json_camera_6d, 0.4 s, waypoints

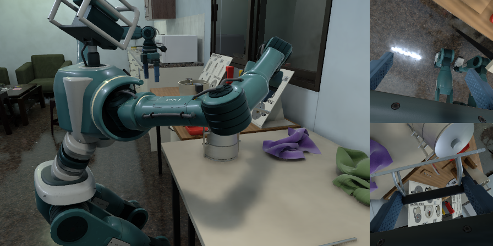R 223 -99 925, -11 45 89, -94 -32 4, 89. L -162 -221 1348, 1 95 32, 52 27 -81, 110. Base. Camera 455, -1 -95 -32
{"right": {"position": [0.223, -0.099, 0.925], "rotation": [-0.307, 0.833, -0.460, -0.945, -0.325, 0.043], "gripper": 0.089}, "left": {"position": [-0.162, -0.221, 1.348], "rotation": [0.856, -0.177, 0.485, 0.516, 0.268, -0.814], "gripper": 0.110}, "base": [0.000, 0.000, 0.000]}

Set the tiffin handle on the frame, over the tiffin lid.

{"right": {"position": [0.191, -0.111, 0.911], "rotation": [0.178, 0.893, -0.413, -0.962, 0.069, -0.265], "gripper": 0.079}, "left": {"position": [-0.163, -0.221, 1.348], "rotation": [0.856, -0.178, 0.485, 0.516, 0.268, -0.813], "gripper": 0.110}, "base": [0.000, 0.000, 0.000]}
